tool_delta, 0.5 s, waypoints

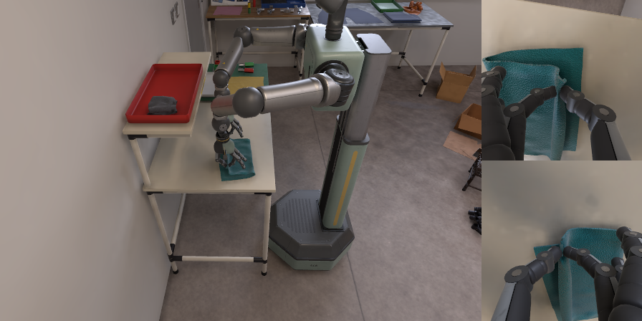R -96 979 1299, 4 100 0, 100 -4 5, 1, tips 0 -9 145, 23 77 145, 0 9 146, -23 78 145. L -88 979 1061, 5 100 0, -100 5 -3, 0, tips 0 5 145, 23 -78 145, 0 -12 145, -23 -88 141. Base. Camera 1039, -2 67 74, 100 2 0

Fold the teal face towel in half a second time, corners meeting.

R495558456504501492499t500526485i500501500m500464477r500500500 L506421460496500491499t500477486i500500500m500534480r500498499 B500500500
